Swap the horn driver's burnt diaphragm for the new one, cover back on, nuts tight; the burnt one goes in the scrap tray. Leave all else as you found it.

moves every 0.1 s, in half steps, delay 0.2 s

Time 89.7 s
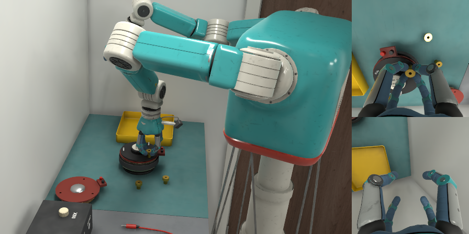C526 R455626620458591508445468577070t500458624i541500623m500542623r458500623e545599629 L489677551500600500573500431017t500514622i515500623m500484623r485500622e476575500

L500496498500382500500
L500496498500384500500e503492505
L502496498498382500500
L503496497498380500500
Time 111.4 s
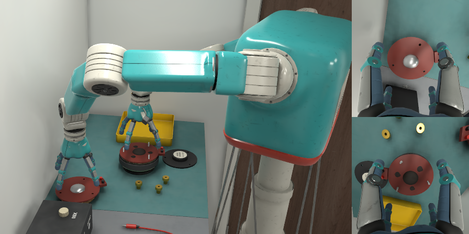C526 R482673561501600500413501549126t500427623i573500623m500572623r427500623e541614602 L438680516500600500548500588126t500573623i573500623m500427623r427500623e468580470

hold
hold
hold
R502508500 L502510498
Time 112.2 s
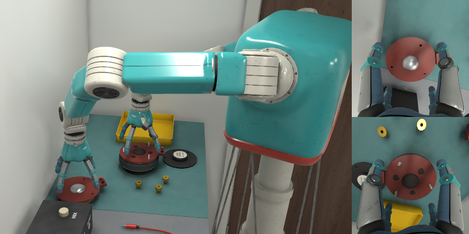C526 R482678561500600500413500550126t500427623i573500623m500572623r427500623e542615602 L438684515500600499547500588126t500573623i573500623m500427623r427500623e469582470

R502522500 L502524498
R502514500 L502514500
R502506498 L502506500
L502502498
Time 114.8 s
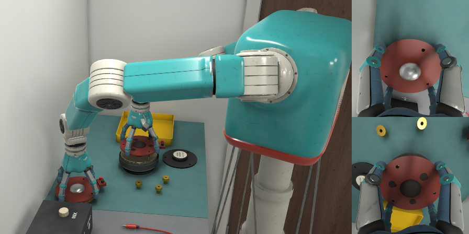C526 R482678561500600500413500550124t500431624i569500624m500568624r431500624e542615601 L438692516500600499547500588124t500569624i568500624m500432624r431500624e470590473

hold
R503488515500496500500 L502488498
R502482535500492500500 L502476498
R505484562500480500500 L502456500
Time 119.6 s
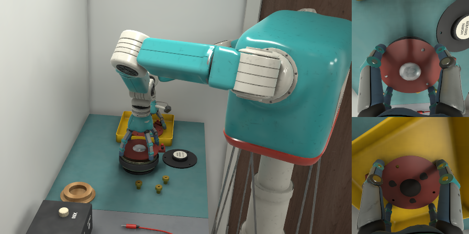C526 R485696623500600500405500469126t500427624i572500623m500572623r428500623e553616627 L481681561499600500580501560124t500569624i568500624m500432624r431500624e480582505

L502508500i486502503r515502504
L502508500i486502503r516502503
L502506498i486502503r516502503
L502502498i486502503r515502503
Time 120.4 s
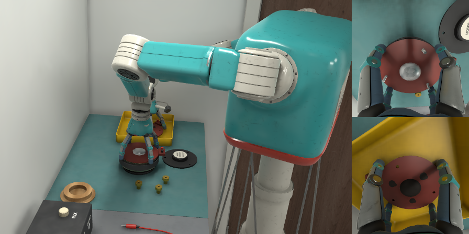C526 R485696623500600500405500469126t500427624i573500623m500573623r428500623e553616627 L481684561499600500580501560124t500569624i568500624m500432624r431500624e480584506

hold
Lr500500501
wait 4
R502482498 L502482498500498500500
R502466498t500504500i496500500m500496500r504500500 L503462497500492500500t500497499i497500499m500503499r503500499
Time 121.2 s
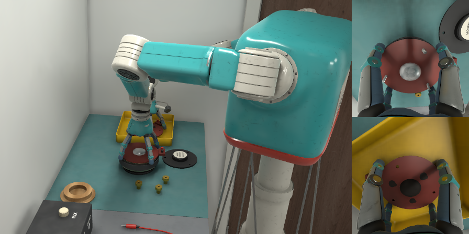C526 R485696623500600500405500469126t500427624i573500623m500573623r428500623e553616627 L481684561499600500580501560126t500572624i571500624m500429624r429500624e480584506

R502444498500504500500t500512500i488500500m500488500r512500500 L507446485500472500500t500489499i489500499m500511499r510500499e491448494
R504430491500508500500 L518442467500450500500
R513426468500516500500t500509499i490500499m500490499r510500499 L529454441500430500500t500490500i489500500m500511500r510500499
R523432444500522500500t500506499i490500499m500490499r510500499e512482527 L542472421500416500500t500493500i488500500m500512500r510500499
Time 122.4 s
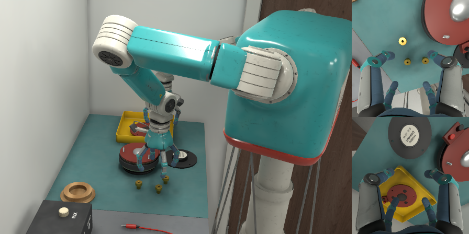C526 R499673595500600500400500502084t500449624i546500623m500547623r454500623e559615636 L497677529500600500466500594089t500553624i549500623m500451623r450500623e471571487

R558536449498520498500t500503500i500500499m500499500r501500500 L502512498500486500500r498500500
R538544467500512498500t500505499i497500499m500496499r503500499 L502504500500494500500i502500500
R519538486i505500500m500505500r494500500
R509526496500502500500t500501500
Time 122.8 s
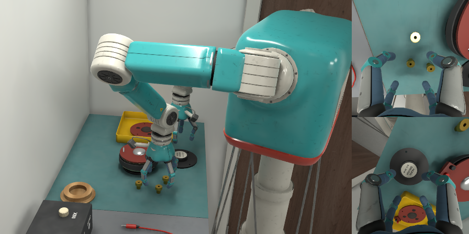C526 R516679578500600500403500524071t500454624i538500623m500538623r462500623e564625632 L499685525500600500437500578085t500550623i548500623m500452623r452500623e471579484

R502514500 Lt500495500i495500500m500505500r505500500
hold
Lt500495500i495500500r505500500
Lt500497500i495500500m500505500r505500500
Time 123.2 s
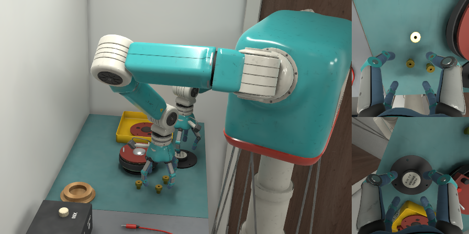C526 R518685576500600500404500527071t500457623i542500623m500542623r458500623e566628631 L499685525500600500436500577085t500549623i549500623m500451623r451500623e471580484

Lt500493499i490500499m500510499r510500499
Lt500498500i497500500m500503500r503500500
Lt500501500i502500500m500498500r498500500
hold
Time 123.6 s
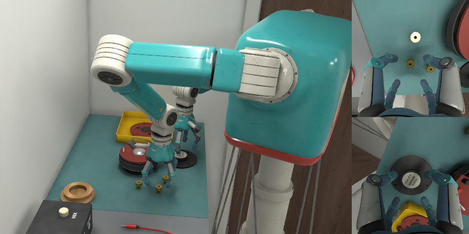C526 R518686576500600500404500527072t500457623i543500623m500543623r457500623e566628631 L499685525500600500436500577067t500541623i540500623m500460623r460500623e471579484

hold
hold
hold
R500508498t500501500i499500500m500499500r501500500 Lt500496500i496500500m500504500r504500500
R498520498500502500500t500505500i493500500m500493500r507500500 Lt500488500i488500500m500512500r512500500
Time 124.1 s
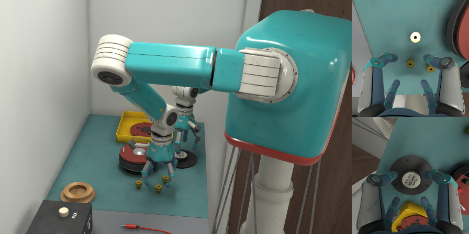C526 R518685577500600500404500527072t500457623i543500623m500543623r457500623e566628631 L499685525500600500436500577073t500543623i543500623m500457623r457500623e471579484

R498528498t500501500i499500500m500499500r501500500 Lt500488500
R500530498 Lt500488500i488500500m500512500r512500500
R500526498r498500500 Lt500498499i496500499m500504499r503500499
R500520500 Lt500494499i491500498m500509498r509500498
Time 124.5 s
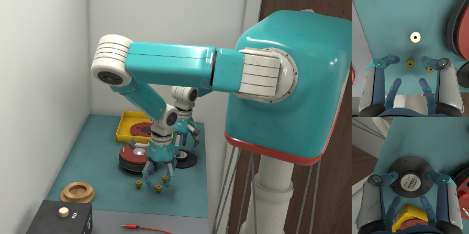C526 R518690576501600500404500528066t500460623i539500623m500539623r460500623e567630629 L499685525500600500436500577057t500535623i535500623m500465623r465500623e471579484

R500512498 Lt500499500i498500500m500502500r502500500
R502506498 Lt500495499i494500499m500506499r506500499
Lt500499501i499500501m500501501r500500501
Rt500504499i496500500m500496500r504500500 Lt500498499i496500499m500504499r503500499
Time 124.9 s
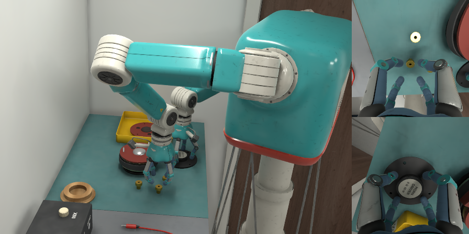C526 R517695576500600500404500528070t500458623i541500623m500541623r458500623e567631628 L499685525500600500436500577042t500528622i527500622m500473622r473500622e471579484

Rt500505499i495500500m500495500r505500500 Lt500494498i491500497m500509497r509500497
Rt500505500 Lt500499500i498500500m500502500r502500500
Rt500504500i495500500m500495500r505500500 Lt500496499i494500498m500506498r506500498
Rt500504500i496500500m500495500r505500500 Lt500503502i506500502m500494502r495500502
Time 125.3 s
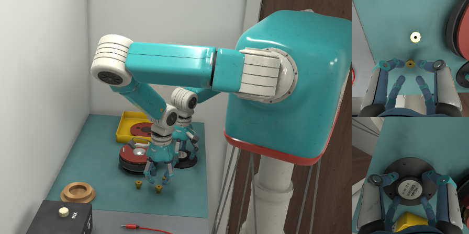C526 R518695576500600500404500528065t500461623i539500623m500539623r461500623e567632628 L499685525500600500436500577036t500525622i524500622m500476622r475500622e471579484

Rt500504500i496500500m500495500 Li505500502m500495502
Rt500504500i496500500m500495500r504500500 Lr495500502
Rt500504500i496500500m500501500r499500500
Rt500501500i499500500m500498500r501500500
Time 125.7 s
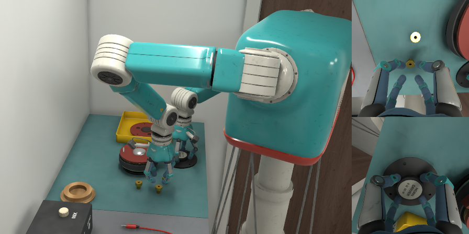C526 R518695576500600500404500528055t500466623i534500623m500534623r465500623e567632628 L499685525500600500436500577035t500525623i524500622m500476622r476500622e471579484

Rt500505499i493500498m500492498r508500498
Rt500509497i487500496m500484495r516500496
Rt500512496i483500495m500481494r518500494
Ri484500495r517500495
Rm500483495
hold
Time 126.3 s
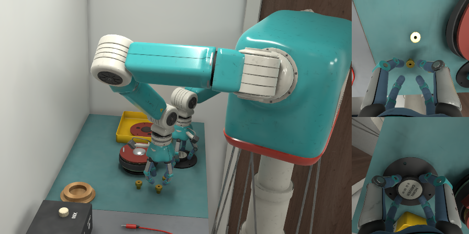C526 R518695576500600500404500528051t500468623i532500622m500532623r467500623e567632628 L499685525500600500436500577039t500526623i526500623m500474623r474500623e471579484

hold
L500506498t500499500i498500500m500502500r501500500
L500516498t500495499i493500498m500507498r506500499
L500522498t500497500i497500500m500504500r503500500
L500526498t500498499i497500499m500503499r503500499
L500522500t500495499i493500498m500507498r507500498
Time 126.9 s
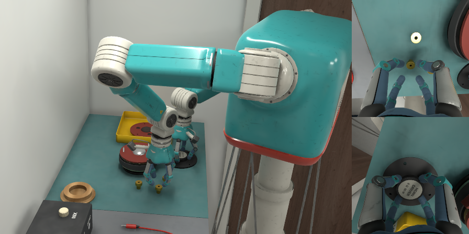C526 R518695576500600500404500528051t500468623i532500622m500532623r467500623e567632628 L499687525500600500436500577038t500526623i525500623m500475623r474500623e471581484

L502516500t500499500i499500500m500501500r501500500e504514509
L502510498t500496499i495500498m500506498r505500499
L502504500t500502501i503500502m500497502r497500502
Lt500501501r498500501
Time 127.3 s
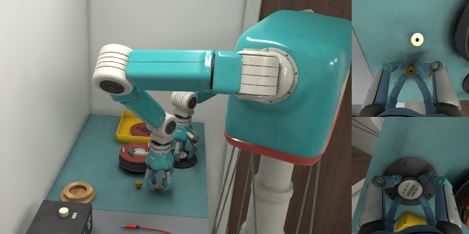C526 R518695576500600500404500528051t500468623i532500622m500532623r467500623e567632628 L499693525500600500436500577026t500520622i519500622m500481622r481500621e472585485

Lt500498501i500500501m500501501r501500501
L500498498t500496501i496500501m500504501r504500501
Lt500495500i495500500m500505500
Lt500495500i495500500m500505500r505500500
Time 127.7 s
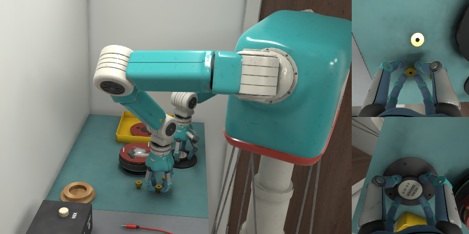C526 R518695576500600500404500528051t500468623i532500622m500532623r467500623e567632628 L499694525500600500436500577028t500521623i521500623m500480623r479500623e472586486

Lt500494500i494500500m500506500r506500500
Lt500499500i495500500m500501500r501500500
Lt500497498i496500498m500505498r505500498
Lt500494496i491500495m500510494r510500494
Lt500491495i489500493m500514493r514500493
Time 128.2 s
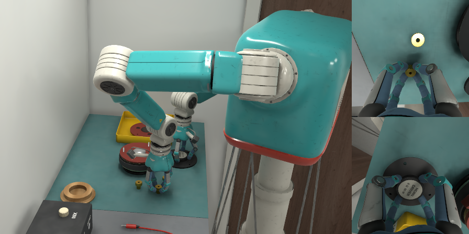C526 R518695576500600500404500528051t500468623i532500622m500532623r467500623e567632628 L498693525500600500436500577019t500516624i516500624m500484625r483500624e472586485

Lm500513493
Lm500512494
Li490500495
hold
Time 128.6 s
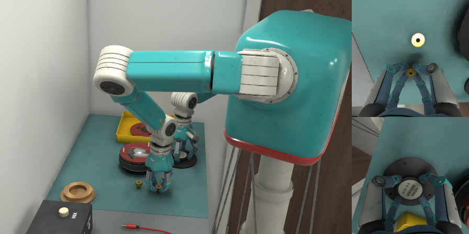C526 R518695576500600500404500528051t500468623i532500622m500532623r467500623e567632628 L498694525500600500436500577017t500515623i514500623m500485623r484500623e472586485

L502494500t500490495i488500494m500514493r515500492
R502488500 L502478500t500489495i486500493m500516492r517500491
R502474500 L500458498t500489494m499516491r518500490
R500452498 L502438492
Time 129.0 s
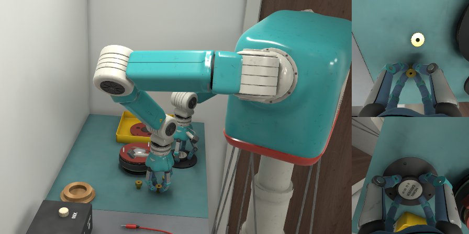C526 R518695576500600500404500528051t500468623i532500622m500532623r467500623e567632628 L499693525500600500436500577017t500515623i514500622m500485623r484500623e472586486

R497432497e482474515 L501428486m499516491e494438482
R487410495e471464512 L500440471
R474396490e459458501 L499462459
R453396481 L499480459
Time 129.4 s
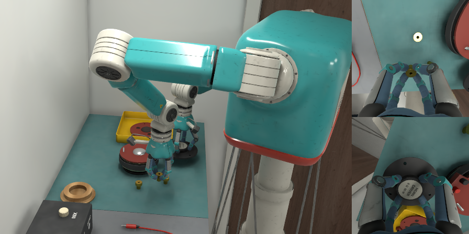C526 R517684576500600500404500528051t500468623i532500622m500532623r467500623e565628630 L498680523500600500436500577016t500515623i514500622m500486623r484500623e470576482

R434410475 L499494467
R414436471
R403462468 L501498494
R404500469500498502500 Lt500488494m499515492
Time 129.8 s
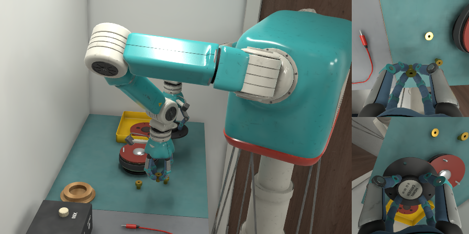C526 R504663572500600500404500528051t500468623i532500622m500532623r467500623e554619627 L498677515500600500436500577016t500515623i514500622m500486623r484500623e469571475

R416532471500498502500
R445548482 Li486501493m499515492r518501491
R472552490 Li486501493m499515492r518501491
R490540498 Li486501493m499515492r518501491
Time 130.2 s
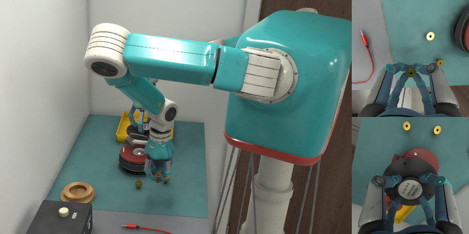C526 R485666566501600500404501527051t500468623i532500622m500532623r467500623e542612612 L498677515500600500436500577016t500515623i514500622m500486623r484500623e469571474

R500522500 Li486501493m498515492r518501491
R502508498 Li486501493m498515492r518501490
R502500498 L502498500i487501493m498515492r518501490
Li487501493m498515492r518501490
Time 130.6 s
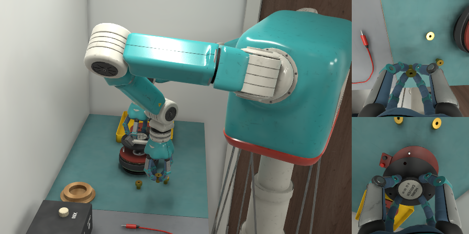C526 R482674565500600500404500527051t500468623i532500622m500532623r467500623e542613606 L498677515500600500436500577016t500515623i514500622m500486623r484500623e469571475

Li487501493m498515492r518501490
Li486501493m498515492r518501490
Li486501493m498515492r518501490
Li487501493m498515492r518501490
Li486501493m498515492r518501490
Li486501493m498515492r518501490
R502500492 Li486501493m498515492r518501490
R501502484500498500500 Li486501493m498515492r518501490
R502502480 Li486501493m498515492r518501490
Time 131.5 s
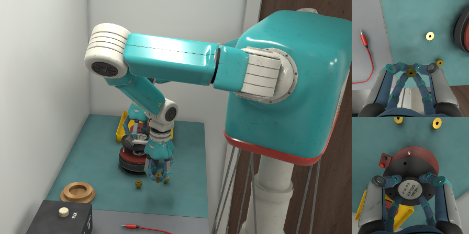C526 R482674565500600500404500527051t500468623i532500622m500532623r467500623e542614606 L498677515500600500436500577016t500515623i514500622m500486623r484500623e469571475

R502502482502498500500 Li487501493m498515492r518501490
R501502486 Li487502493m497515492r518501490
R502500492 Li487502493m497515492r518502490
R503502497 Li487502493m497515492r518502490
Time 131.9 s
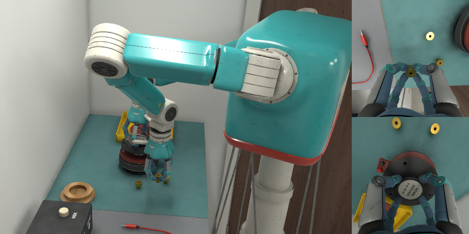C526 R482675562500600501403500526051t500468623i532500622m500532623r467500623e541614603 L498677515500600500436500577016t500515623i514500622m500486623r484500623e469571475

R502506498 Li487502493m497515492r518502490
R502508500 Li487502493m497515492r518502490
R502508500 Li487502493m497515492r518502490
R502506498 Li487502493m497515492r518502490
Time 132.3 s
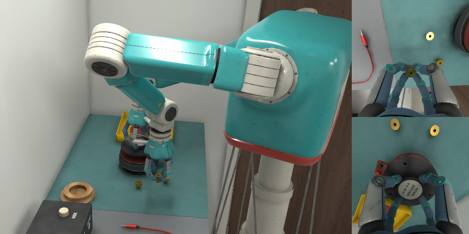C526 R482676561500600501403500525051t500468623i532500622m500532623r467500623e541614602 L498677515500600500436500577016t500515623i514500622m500486623r484500623e469571475

R502504498 Li487502493m497515492r518502490
Li487502493m497515492r518502490
Li487502493m497515492r518502490
Li487502493m497515492r518502490
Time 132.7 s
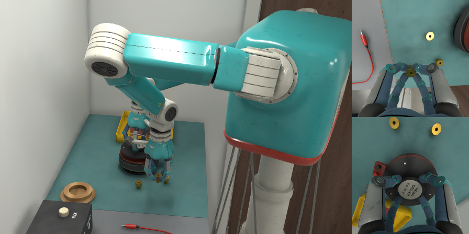C526 R482679561500600501403500525051t500468623i532500622m500532623r467500623e541615601 L498677515500600500436500577016t500515623i514500622m500486623r484500623e469571475

Li487502493m497515492r518502490
Li487502493m497515492r518502490
R500500500 Li487502493m497515492r518502490
R500506500 Lt499488494i487502493m497514492r518502490
R502508498 Lt499488494i487502493m497514492r518502490
R502506498 Lt499488494i487502494m497514493r518502491
R502502500 Lt499488494i487502494m497515493r518502491
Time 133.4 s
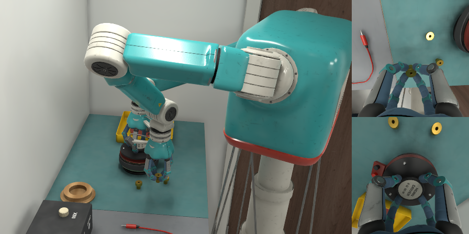C526 R482680561500600501403500525051t500468623i532500622m500532623r467500623e541615600 L498677515500600500436500577016t500515623i514500622m500486623r484500623e469571475

R502502500t500508498i488501497m499487497r512501497 Lt499488494i487502494m497515493r518502491
Rt500503499i496500499m500496499r504500499 Lt499488494i487502493m497515492r519502490
R502500500500498500500t500499500i501500500m500501500r499500500 Lt499488494i486502493m497516492r518502490
Rt500498500i502500500m500502500r498500500 Li486502492m497516492r518502490
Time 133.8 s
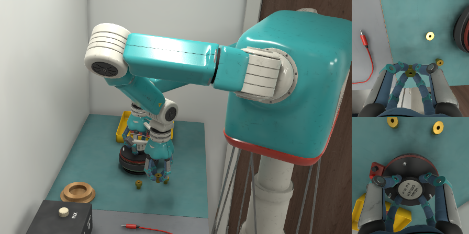C526 R482681561500600501403500525051t500468623i532500622m500532623r467500623e542616600 L498677515500600500436500577017t500515623i515500623m500485623r485500623e469571475

Rt500497500i503500500m500503500r497500500 Li486502492m497516492r518502490
Rt500496500i504500500m500504500r496500500 Li486502492m497516492r518502490
Rt500493500i508500500m500507500r494500500 Li486502492m497516491r517502490
Ri506500500m500508500 Li486502492m497516491r517502490
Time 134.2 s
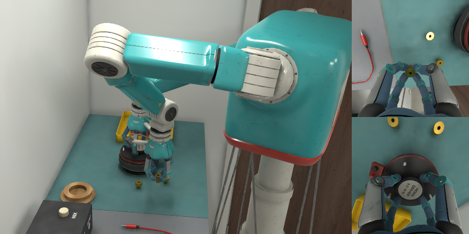C526 R482681561500600501403500524055t500466623i534500623m500534623r465500623e542616600 L498677515500600500436500577016t500515623i515500623m500485623r485500623e469571475

Rm500507500 Li486502493m497516492r517502491
Ri503500500m500506500r498500500 Lt499489494i486502493m497516492r517502491
Li486502493m497516492r517502491
Ri502500501 Li486502493m497516492r517502491
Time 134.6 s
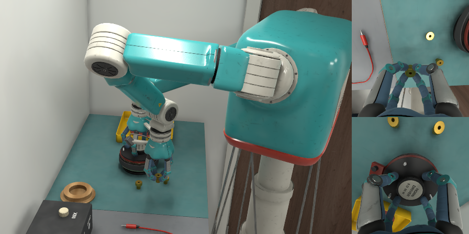C526 R482681561500600501403500524069t500459623i540500623m500541623r460500623e542616600 L498677515500600500436500577016t500515623i515500623m500485623r485500623e469571475

Ri501500501 Li486502493m497516492r517502491
Rm500499501 Li486502493m497516492r517502491
Rm500498500 Li486502493m497516492r517502491
R500498498m500497500 Li485502493m497516492r517502491
Li485502493m497516492r517502491
R502496498 Li486502493m497516492r516502492
R502484498 Lt499490495i487502493m497515492r515502492
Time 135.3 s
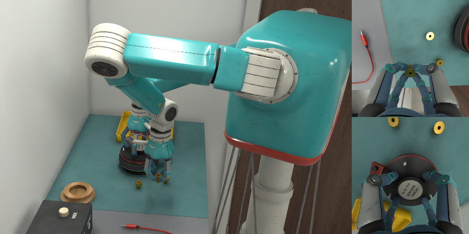C526 R482681561500600501403500524071t500459623i541500623m500543623r459500623e542616600 L498677515500600500436500577016t500515623i515500623m500485623r485500623e469571475

R502468500 Li487502493m497514492r515502492
R500444502 Li488502494m497514493r514502493
R499426504500500502500e488470526 L502494498t499491495i488502494m498514493r514502493
R492414519501500506500 L502482498500492500500i488502494m498513493r514502493
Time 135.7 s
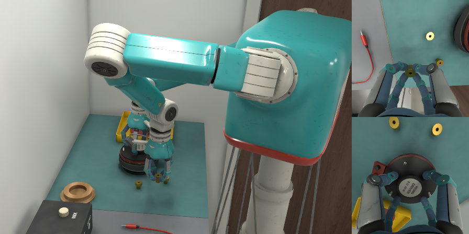C526 R482678561500600501403500524070t500459623i542500623m500542623r459500623e541615601 L498677515500600500436500577017t500515623i515500623m500485623r485500623e469571475

R483410541502500509500 L500470502500482500500i488502494m498513494r514502493
R476420562503500513500 L496468520500460500500i488502494m498513494r514502493
R469436577502500517500 L491470539500438500500i488502494m498513494r514502493e502492511
R462452588504500519500 L487478559498418500500i488502494m498513493r514502493e502500527
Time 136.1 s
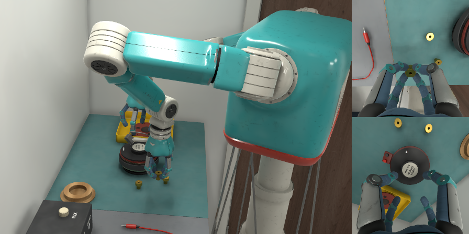C526 R480661566496600502403496525070t500459623i542500623m500542623r459500623e540608609 L498674515500600500431500573017t500515623i515500623m500485623r485500623e469569473

R461466594504500521500 L484484572498404500500i488502494m498513493r514502493e504512538
R459476595504500521500 L483490576500400500500t500491496i488502494m498513493r514502493
R459482595504500519500 L483492578500400500500i488502494m498513494r514502493
R458488597504500519500 L484496574500402500500i488502494m498513494r514502493
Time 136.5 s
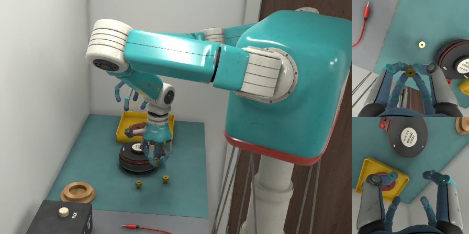C526 R471650585482598504405481524070t500459623i542500623m500542623r459500623e542602621 L495669527500600500402500521017t500515623i515500623m500485623r485500623e470569478

R459494595504500519500 L485500570500410500500i488502494m498513493r513502493e510520547
R465496586502500517500 L487500559500426500500i488502494m498513493r513502493
R469496575503500515500 L490500545500444500500i488502494m498513493r513502493
R476496554503500513500 L494504525502468500500i488502494m498513494r514502493
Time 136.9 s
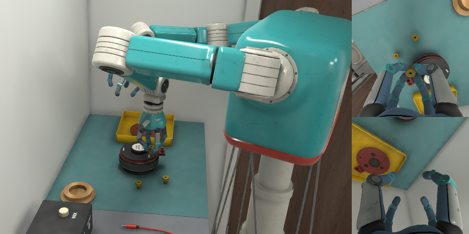C526 R461648606468594507409467523070t500459623i542500623m500542623r459500623e546601630 L491669544500600500413500450017t500515623i515500623m500485623r485500623e472575488

R484496535502500509500 L499506514i488502494m498513494r514502493
R494496519 Li488502494m498513494r514502493
R501496506500500502500 Li488502494m498513493r514502493
R502496498 Li488502494m498513493r514501493
